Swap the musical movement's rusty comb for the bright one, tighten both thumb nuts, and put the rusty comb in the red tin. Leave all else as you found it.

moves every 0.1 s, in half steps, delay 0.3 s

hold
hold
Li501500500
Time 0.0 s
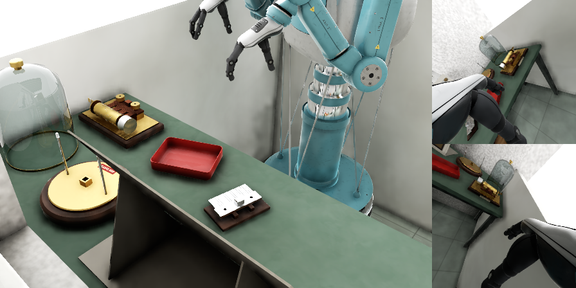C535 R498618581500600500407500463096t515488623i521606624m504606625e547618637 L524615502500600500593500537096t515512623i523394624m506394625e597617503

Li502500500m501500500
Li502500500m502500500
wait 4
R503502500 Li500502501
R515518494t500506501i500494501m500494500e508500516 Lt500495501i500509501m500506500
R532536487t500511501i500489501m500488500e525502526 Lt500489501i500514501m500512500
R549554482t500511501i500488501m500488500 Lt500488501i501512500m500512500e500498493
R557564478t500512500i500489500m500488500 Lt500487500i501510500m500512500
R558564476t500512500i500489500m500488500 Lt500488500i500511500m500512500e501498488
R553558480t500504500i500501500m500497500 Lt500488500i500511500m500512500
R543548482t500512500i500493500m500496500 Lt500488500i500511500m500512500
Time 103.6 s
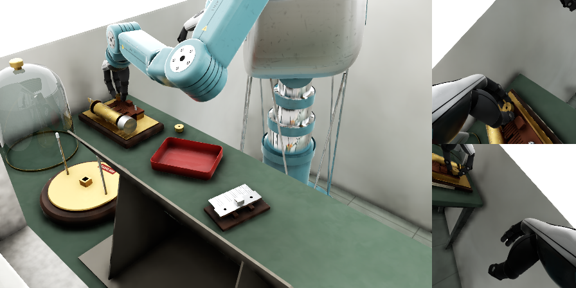C535 R485630571500600500402500522055t515512624i521582626m504582625e566608604 L434635510500600500572500430016t514469624i524438626m506438625e492583434

L500500500498396499500
L500500500498396499500
L500502500497400500500
L502500501496430499500
L502500501497470498500
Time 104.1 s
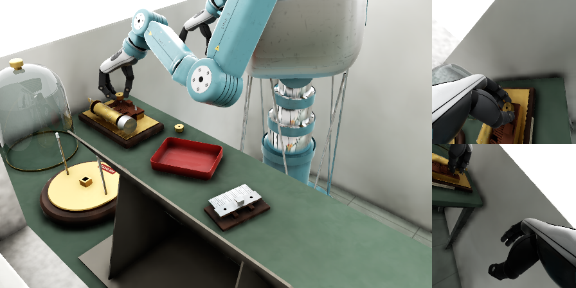C535 R485630571500600500402500522055t515512624i521582626m504582625e566608604 L434635510500600501599500517016t515469624i524438626m506439625e500599452

L500500500498494499500
hold
hold
L502480494
L506460485500498500500
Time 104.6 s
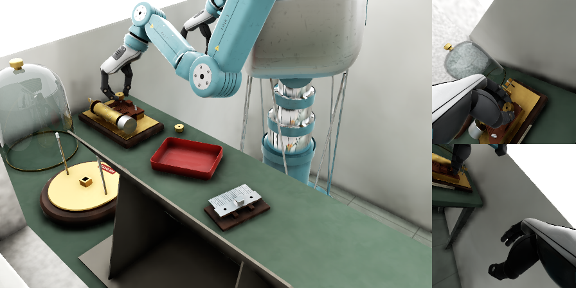C535 R485630571500600500402500522055t515512624i521582626m504582625e566608604 L434635510500600500584500554016t515469624i524438626m506439625e500603468

L516462452500492500500e504496465
L529478422498490499500e521496438
L536492402498488499500t503482494i497511496e538496423
L537498398500488500500
L537500398500488500500
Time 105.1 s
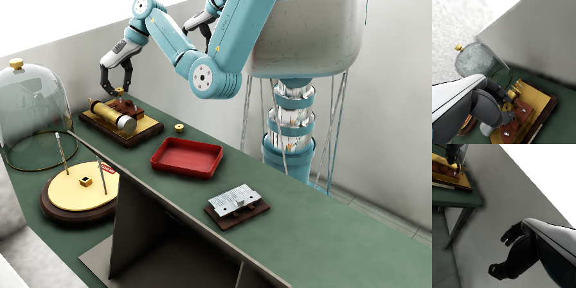C535 R485630571500600500402500522055t515512624i521582626m504582625e566608604 L436629503500600500582500557016t515469624i524438626m506439625e500602465

L536500399498488499500
L536500399498488499500
L534508401500488500500
L528536416500488500500
L521564438498488499500e549482464
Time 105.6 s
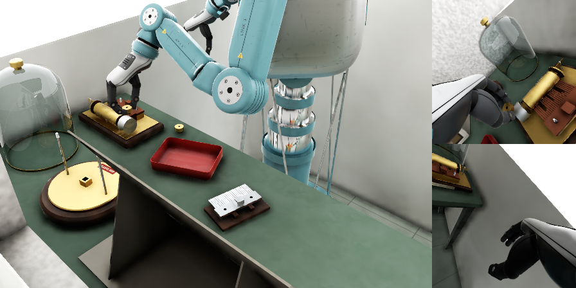C535 R485630571500600500402500522055t515512624i521582626m504582625e566608604 L446628477500600500576500565016t516469624i523438626m506439625e513600445

L512576467498490499500t501481494
L504574488500492500500
L501560498500494500500
L502542501
L500522500
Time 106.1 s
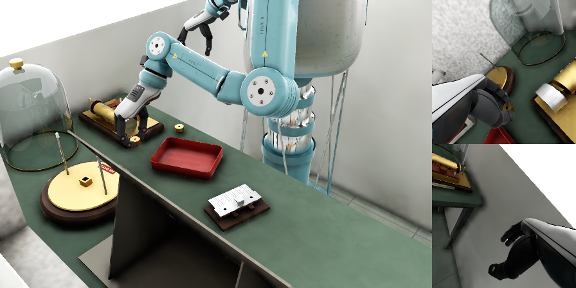C535 R485630571500600500402500522055t515512624i521582626m504582625e566608604 L452641460500600500569500572016t516469624i523438626m506439625e527595433

hold
L500500500
hold
Lt500481494i499511496
L500500500500496500500t500490497i499506498m500504498
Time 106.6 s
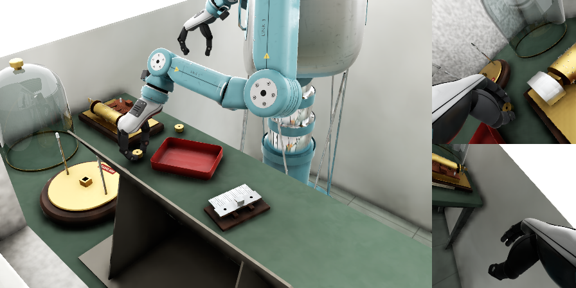C535 R485630571500600500402500522055t515512624i521582626m504582625e566608604 L452648460500600500568500574016t515469624i523438625m506439625e529597436

L500500500500492500500t501500500i499500500m500501500
L500500500500488500500t501501500i499499500m500499500
L500500500500486500500t501501500i500498500m500498500
L499492502500488500500t500501500i500498500m500498500
L500478500t500502500i500497500m500497500
L500456500500502500500t500507500i500493500m500492500
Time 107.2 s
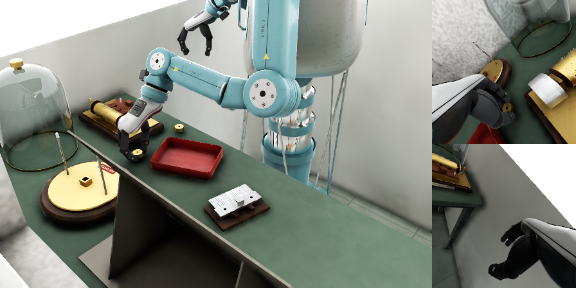C535 R485630571500600500402500522055t515512624i521582626m504582625e566608604 L452648460500600500564500577019t515471625i523437626m506438625e529598438

L500436500500510500500t500505500e488486476
L500428500500514500500e484482471
L500430500500514500500i501499500
L500448500500510500500
L500476500m501500500
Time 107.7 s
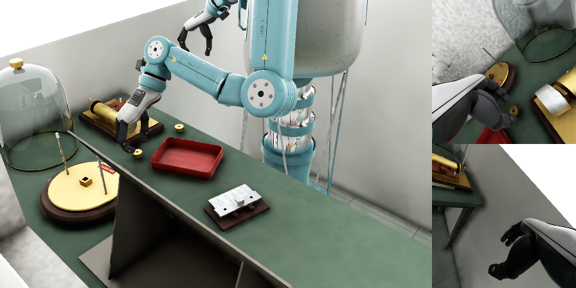C535 R485630571500600500402500522055t515512624i521582626m504582625e566608604 L452640460500600500562500578032t515477625i523430626m506430625e527598437

hold
hold
hold
Lt500504501i499495501m499504498
Lt500514502i497484502m498517487
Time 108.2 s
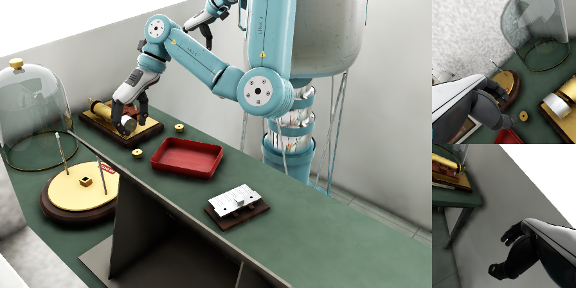C535 R485630571500600500402500522055t515512624i521582626m504582625e566608604 L452629460500600500567500574034t515477625i524429626m507429625e525596433

Lt500526500i495474500m499526469
Lt500528498i493473497m500522460
Lt500521497i494482496m501509469
Lm501501481
hold
Lm500500496
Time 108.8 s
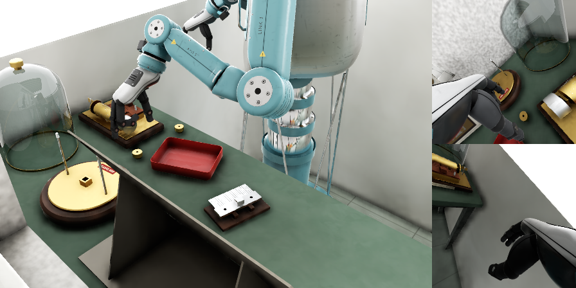C535 R485630571500600500402500522055t515512624i521582626m504582625e566608604 L452629460500600500567500574063t515506625i518398625m505457587e525596433

L499500502t500494501i500503501
L496498515t500488501i500508501
L492496527t500485501i500513501
L491494536t500488500i500510500
L490496540t500488500i500506499
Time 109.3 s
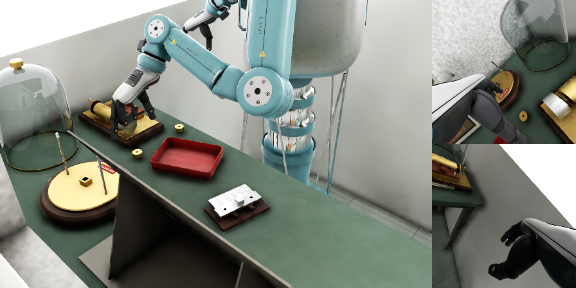C535 R485630571500600500402500522055t515512624i521582626m504582625e566608604 L452629461500600500567500574066t515508624i515397625m506457575e525596433

L488498546t500487500i500507499
L488500553t500487500i500510500
L485500556500502500500t500489500i500511500
L484500558t500491500i500512500e463510542
L485500556t500492500i500512500
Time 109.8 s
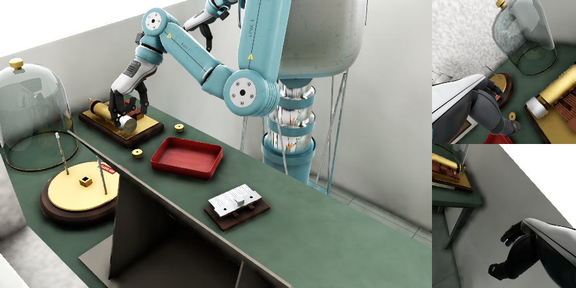C535 R485630571500600500402500522055t515512624i521582626m504582625e566608604 L449628471500600500567500574037t515487624i515414626m506457575e519600441

L485500556t500501500i500503500
L487500558t501493498i501509498m500500498
L486500559t500498500i500504500m501500500
L485502556t500494499i500507499m500500499e482508557
L486502552t499502501i499499501m500500501e488508559
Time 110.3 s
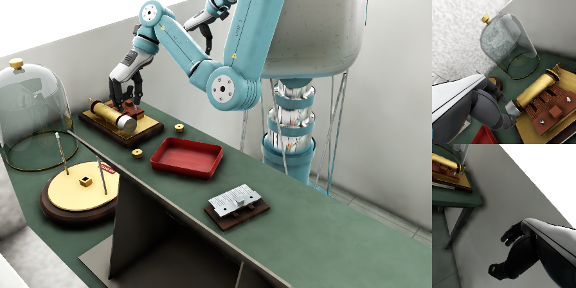C535 R485630571500600500402500522055t515512624i521582626m504582625e566608604 L445628486500600500568500573020t515477624i516428626m506457574e510603453

L488504549t500497499i500504499e495508556
L489508544t500501500i500499500e495504546
L492514534e496502532
L494516521t500502501
L496520512
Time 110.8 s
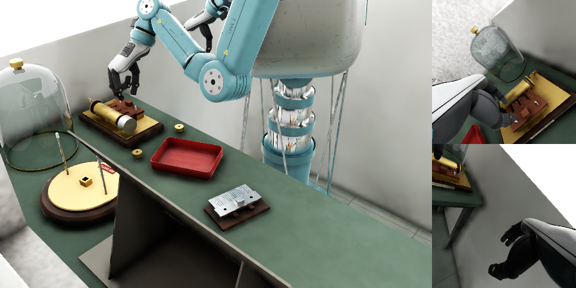C535 R485630571500600500402500522055t515512624i521582626m504582625e566608604 L441629500500600500568500573011t515472624i516435625m506457574e506605467

L498520509i499499500
L500514503
hold
hold
hold
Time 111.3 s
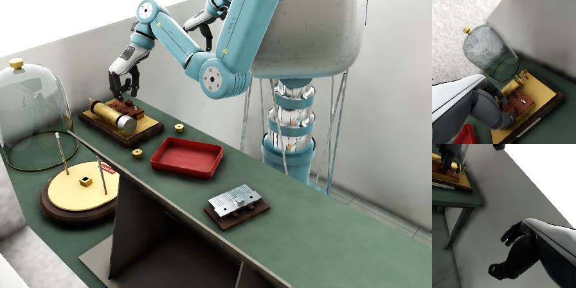C535 R485630571500600500402500522055t515512624i521582626m504582625e566608604 L440634505500600500568500573014t515474625i515433625m506457574e506605472

L500508500t500496500i500501501
L500518500t500494500i500504501
L502520501t500494500i500505500
L502514501t500495500i501507500
L500508500t500495500i501507500
Lt500497500i501506500
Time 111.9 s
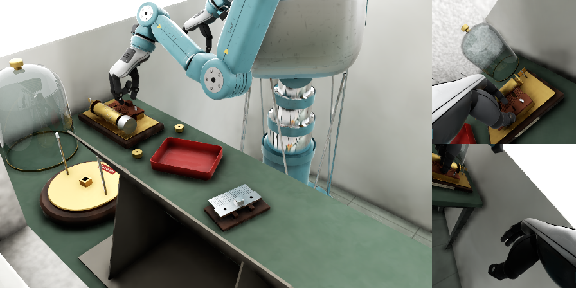C535 R485630571500600500402500522055t515512624i521582626m504582625e566608604 L440636505500600500568500573011t515471625i515434626m506457574e507606472

Lt500501500i501507500
Lt500490497i501511497m500500499
Lt502479493i503519492m500500497
Lt503471488i505525487
Lm500500497
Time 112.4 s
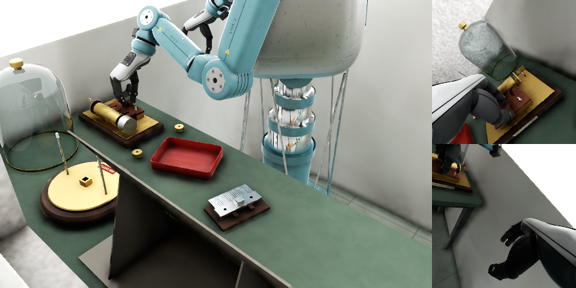C535 R485630571500600500402500522055t515512624i521582626m504582625e566608604 L440637505500600500568500573004t515467625i516441627m506457574e507606472

Lt503472488i505526488m500500497
Lt503473489m500500497
L500498500m500500497
L500486500
L500470500m500500497
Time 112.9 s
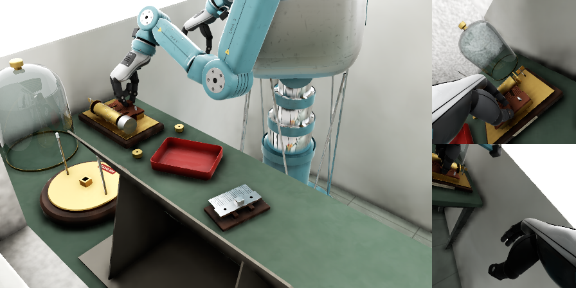C535 R485630571500600500402500522055t515512624i521582626m504582625e566608604 L440638505500600500568500573001t515465624i516443626m506456570e507606472

L500450500
L500440500i505527487m500500497e490498523
L499442502e508502543
L499456502e516504552
L500476500m500499498e512502534
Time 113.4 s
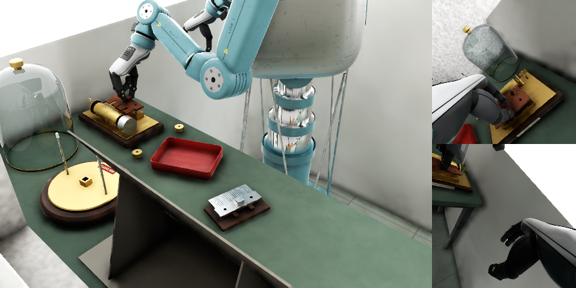C535 R485630571500600500402500522055t515512624i521582626m504582625e566608604 L440632505500600500568500573001t515465624i516442626m506456566e506606473

hold
L500498500
hold
hold
hold
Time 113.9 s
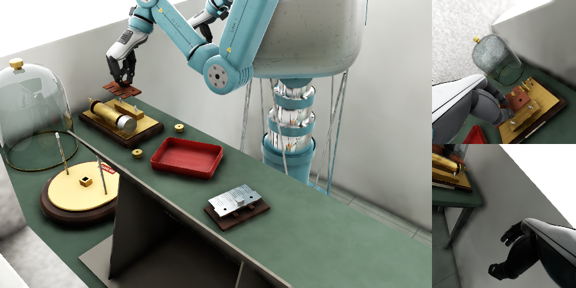C535 R485630571500600500402500522055t515512624i521582626m504582625e566608604 L440623505500600500568500573001t515465624i516442626m506455563e508606481

B500500501
B500500507
B500500517
B500500529
B500500541
B500500552
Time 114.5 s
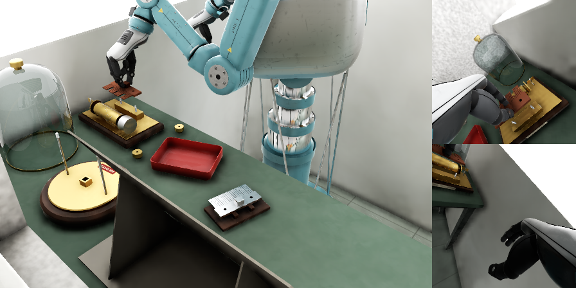C535 R484630570500600500402500520055t515512624i521582626m504582625e565608604 L441623503500600500567500574001t515465624i516442626m506455563e508606481

B500500560
B500500567
B500500572
B500500574
B501501575
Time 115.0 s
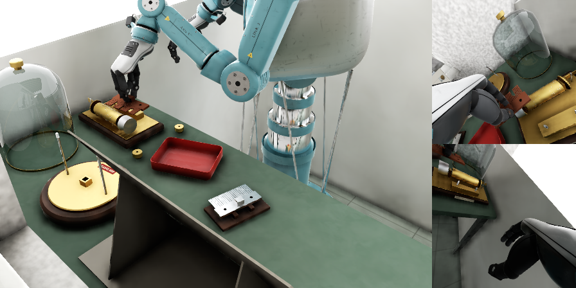C535 R478630556500600500400500502055t515512624i521582626m504582625e553608604 L448623481500600500552500586001t515465624i516442626m506455563e518606473

B501501574
B500500570
B500500565
B500500558
B500500549
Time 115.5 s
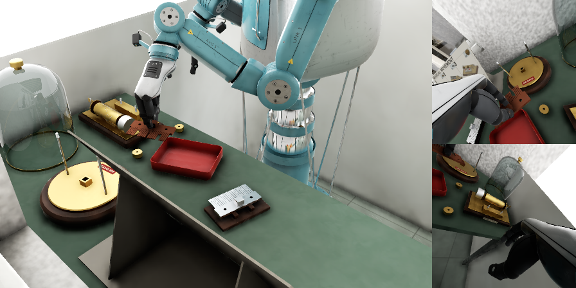C535 R475630531500600500404500473055t515512624i521582626m504582625e532608599 L467623452500600500525500597001t515465624i516442626m506455563e536606463

B500500538
B500500527
B500500515
hold
hold
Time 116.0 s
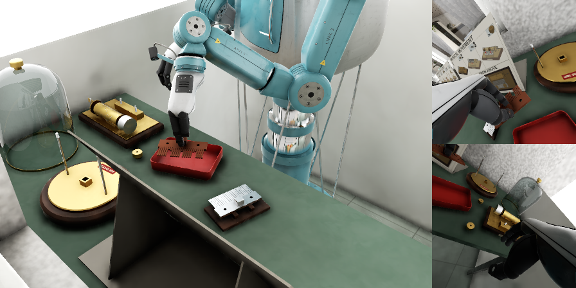C535 R476630516500600500410500456055t515512624i521582626m504582625e519608592 L484623436500600500506500600001t515465624i516442626m506455563e551606460

hold
hold
hold
L524506508500510500500
L552514517500522500500
L579522524500534500500
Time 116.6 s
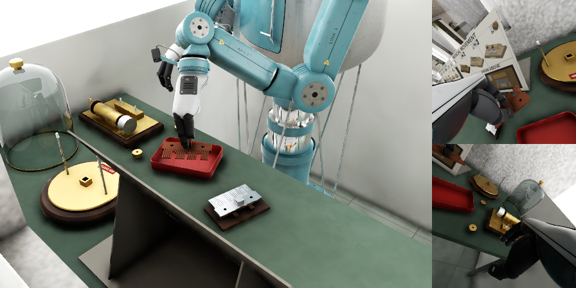C535 R477630514500600500411500454055t515512624i521582626m504582625e517608591 L485623435500600500505500600001t515465624i516442626m506455563e552606460

L591524528500540500500
L596526532500542500500e644490478
L596530532500542500500e648472469
L593540530501542498500e646456465
L582550527501542498500t505473489e630444463
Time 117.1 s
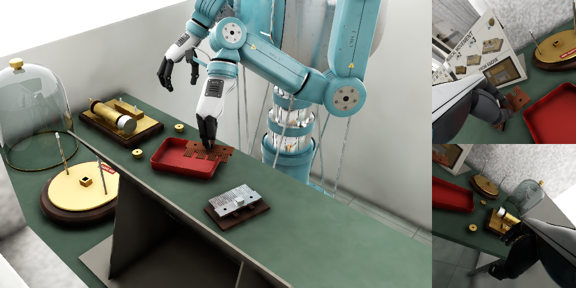C535 R477630514500600500411500454055t515512624i521582626m504582625e517608591 L500627439500600500527500596001t515465624i516442626m506455563e573608459

L554562518500536500500e592448464
L527568510500528500500e552462471
L510558503e521482486
L503540500500506500500
L500520500
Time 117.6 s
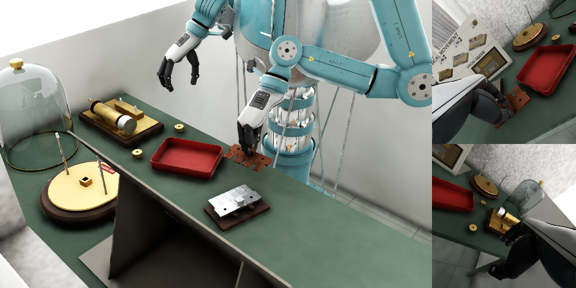C535 R477630514500600500411500454055t515512624i521582626m504582625e517608591 L521639447500600500560500580001t516465624i516442626m506455563e608597450

L500506500500500500500
hold
hold
Lt502486496i502514495
L500498500t500499500i500501500
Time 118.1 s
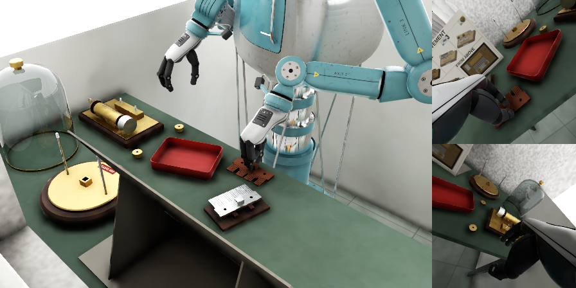C535 R477630514500600500411500454055t515512624i521582626m504582625e517608591 L522648447500600500566500575001t516465624i516442626m506455563e610595449

Lt500501500i500499500
L500494500t500501500i500498500
L500480500t500501499i500498499
L500462497500506500500t501502499i500498499
L495448486500536500500t500507499i499492499m500501504
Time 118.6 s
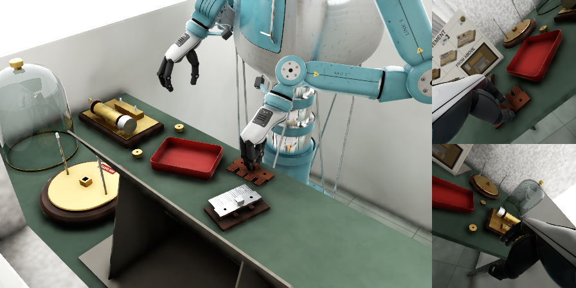C535 R477630514500600500411500454055t515512624i521582626m504582625e517608591 L522648447500600500565500576004t515467625i516440626m506455563e610595449

L492444471500570500500i499493500
L484460451500590500500t499504500m500501508
L481478438501596498500
L480490437503586500500m500499504
L482494441503574500500m500500502
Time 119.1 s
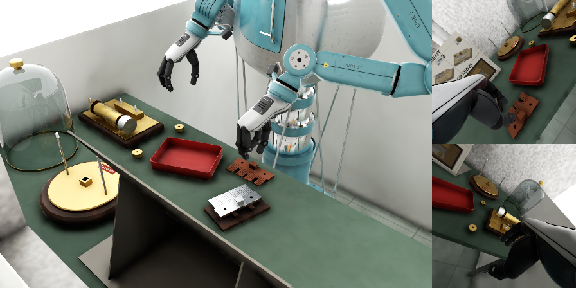C535 R477630514500600500411500454055t515512624i521582626m504582625e517608591 L521637443500600499587500550014t515473624i515433625m506456566e612587435

L485498446502568501500m500500502
L486498449502560501500m500500502
L485498454502550501500m500500502
L487500458500548500500
L488502459500550500500
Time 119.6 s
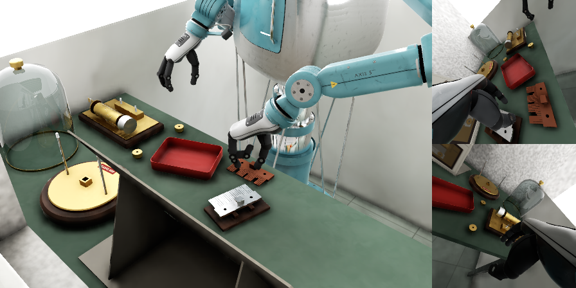C535 R477630514500600500411500454055t515512624i521582626m504582625e517608591 L517635429501600500598499480014t515474624i515432626m507457572e603556406

L485504456500560500500
L483506452502570501500
L484512458502566501500
L490524473502548501500
L497526488500530500500
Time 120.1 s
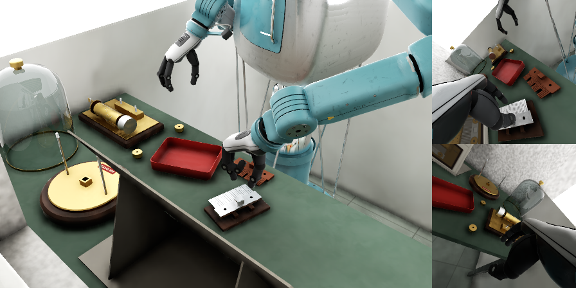C535 R477630514500600500411500454055t515512624i521582626m504582625e517608591 L513636417501600499577499436014t515474624i515432626m507457574e596557403

L500516497
hold
hold
hold
L503510500t500496500i500506500
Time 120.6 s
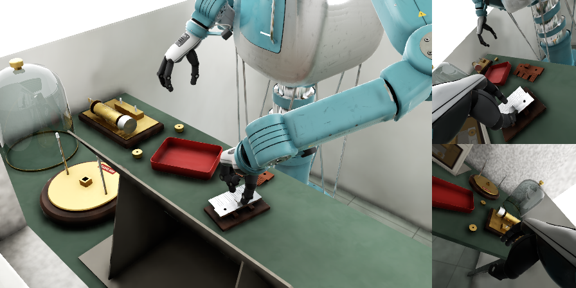C535 R477630514500600500411500454055t515512624i521582626m504582625e517608591 L512640412500600500553500415014t515474624i515432626m507457574e586567404

L506520502
L505522504i500506500
L502516501t500497500i501506500
Lt500497500i501506500
Lt500497500i500501499
Lt500497500i500500499
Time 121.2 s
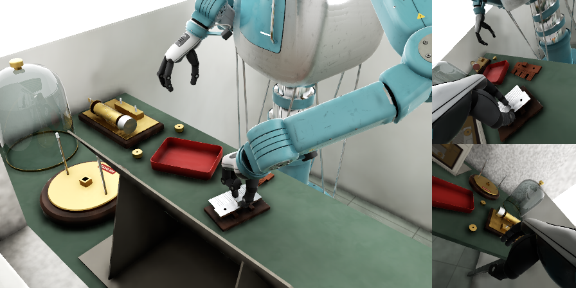C535 R477630514500600500411500454055t515512624i521582626m504582625e517608591 L513643412500600500553500416008t515470624i515438626m507457574e586569405

Lt500501500i500503499
Lt501492498i502513497m500500499
Lt502482493i504522492m500500497
Lt503475490i505526488
Li504524489m500500497
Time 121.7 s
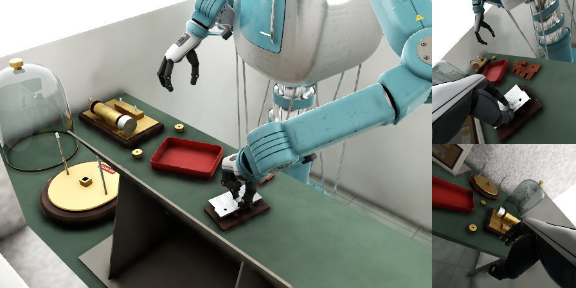C535 R477630514500600500411500454055t515512624i521582626m504582625e517608591 L512644412500600500553500416004t515467624i516440625m507457574e586569405

Lm500500497
Lm500500497
L498496499m500500497
L498488499
L499478502m500500497
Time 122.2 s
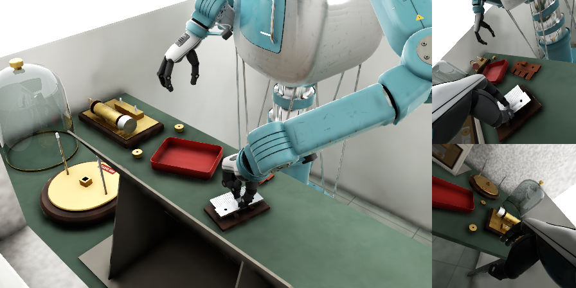C535 R477630514500600500411500454055t515512624i521582626m504582625e517608591 L513644412500600500554500416001t515466624i516444625m507456570e586569405

L499470502
L500454500i505525488m500500497
L500438500e512460484
L500424500
L500418500m500499498
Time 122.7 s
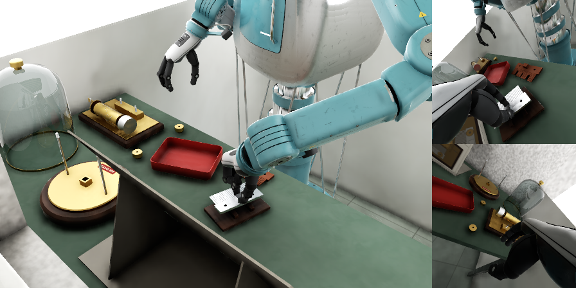C535 R477630514500600500411500454055t515512624i521582626m504582625e517608591 L512640412500600500554500416001t515466624i516443625m507456566e586567404

L500428500
L500446500
L500470500
hold
hold
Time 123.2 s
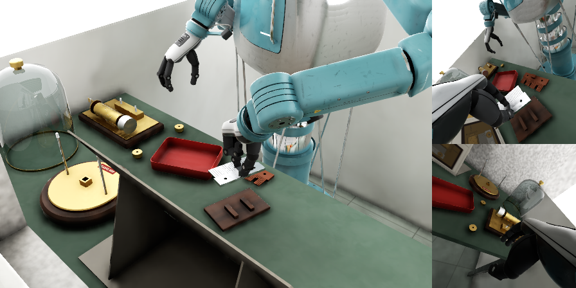C535 R477630514500600500411500454055t515512624i521582626m504582625e517608591 L512622412500600500554500416002t515466624i516443625m507455563e590557401

hold
hold
hold
L499498502
hold
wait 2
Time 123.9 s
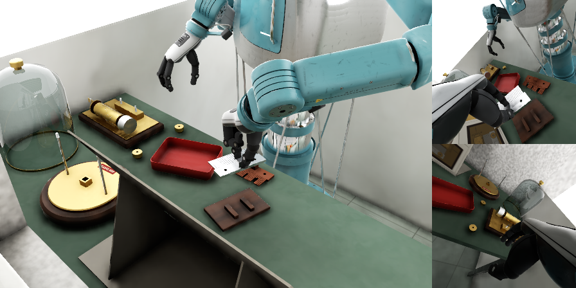C535 R477630514500600500411500454055t515512624i521582626m504582625e517608591 L512618412500600500554500416002t515466624i516443625m507455562e590555400

L498500499 B500500497
B500500489
B500500477
B500500464
B499500453
B499500444
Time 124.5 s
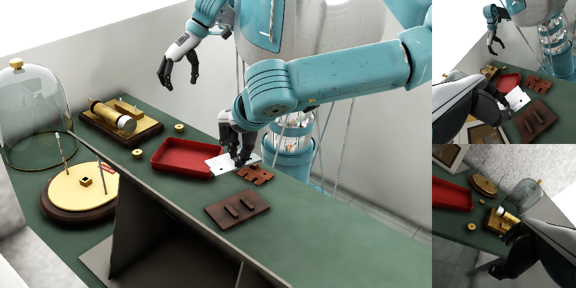C535 R476630516500600500410500456055t515512624i521582626m504582625e518608592 L509618413500600500552500414002t515466624i516443625m507455562e588555400

L502498501 B499500437
B500500431
B500500427
B499499425
Lt505477491 B499499426
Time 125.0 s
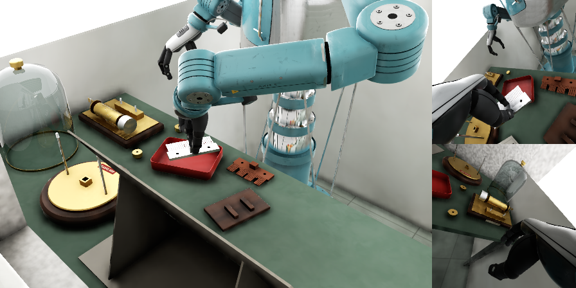C535 R475630534500600500403500476055t515512624i521582626m504582625e531608598 L487618426500600500533500406002t515466624i516443625m507455562e563555397

B499500428
B499500432
B499500438
B500500446
B500500456
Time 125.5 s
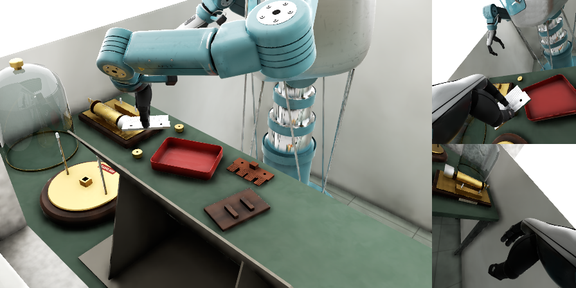C535 R479630557500600500400500504055t515512624i521582626m504582625e551608604 L460618451501600500505500400002t516466624i516443625m507455562e526555401

B500500466
B500500478
B500500490
hold
hold
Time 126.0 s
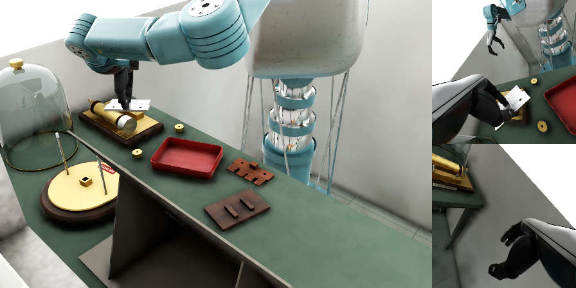C535 R485630571500600500402500521055t515512624i521582626m504582625e565608604 L447618469500600500487500401002t517466624i516444625m507455562e501555410

hold
hold
L497504518500466500500
L495508534500432500500t502477490
L494508538500422500500
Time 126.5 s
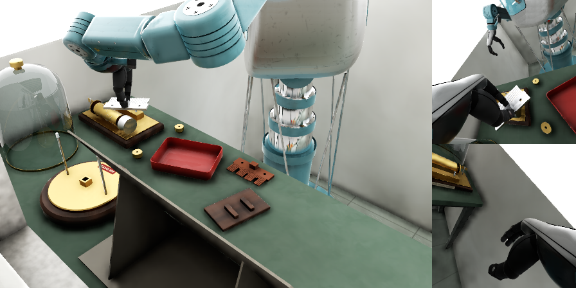C535 R486630572500600500402500522055t515512624i521582626m504582625e566608604 L447618470500600500487500401002t517466624i516444625m507455562e499555411

L494508535500426500500
L495508536502428501500
L496508539502428501500e508522503
L497508540502428501500e512562517
L493508540500426503500e523602532
